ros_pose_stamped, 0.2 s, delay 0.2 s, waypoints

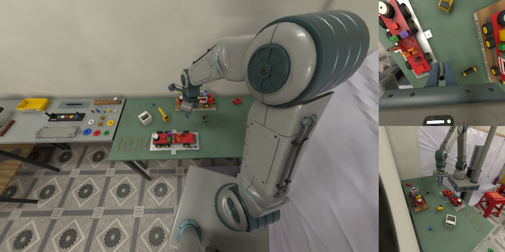R 391 306 142, 0 8 -100, 100 0 0, 11. Base. Camera -9 186 675, 52 14 -84, 28 -96 1
pose: {position: {x: 0.3911, y: 0.3063, z: 0.1424}, orientation: {x: -0.705, y: -0.708, z: -0.030, w: 0.030}}
gripper: {position: 0.0114}
base: {forward: 0.0000, left: 0.0000, turn_left: 0.000}

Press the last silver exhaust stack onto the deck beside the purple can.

pose: {position: {x: 0.3104, y: 0.3563, z: 0.1083}, orientation: {x: -0.600, y: -0.799, z: -0.026, w: 0.032}}
gripper: {position: 0.0000}
